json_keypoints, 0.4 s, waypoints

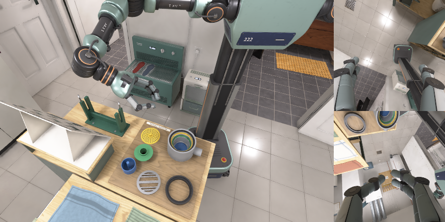R 425 -471 481, 9 81 -58, -92 29 27, 12, tips 0 -18 143, 12 12 145, -12 12 145. L 315 325 536, 0 0 -100, 0 -100 0, 126, tips 0 75 145, 12 -74 147, -12 -74 147. Camera 845 -447 915, -65 3 -76, 2 100 2
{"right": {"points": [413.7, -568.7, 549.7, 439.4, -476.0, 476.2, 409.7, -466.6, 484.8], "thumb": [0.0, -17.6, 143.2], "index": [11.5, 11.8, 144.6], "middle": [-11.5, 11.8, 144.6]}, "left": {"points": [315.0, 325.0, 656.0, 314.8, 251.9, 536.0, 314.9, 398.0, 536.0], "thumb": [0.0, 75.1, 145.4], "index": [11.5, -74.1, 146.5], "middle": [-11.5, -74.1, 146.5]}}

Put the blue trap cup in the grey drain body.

{"right": {"points": [405.3, -592.2, 468.4, 466.9, -506.2, 408.6, 441.8, -484.1, 426.6], "thumb": [0.0, -18.6, 145.5], "index": [11.5, 16.9, 147.2], "middle": [-11.5, 16.9, 147.2]}, "left": {"points": [314.3, 324.8, 656.3, 314.2, 251.7, 536.3, 314.2, 397.8, 536.2]}}
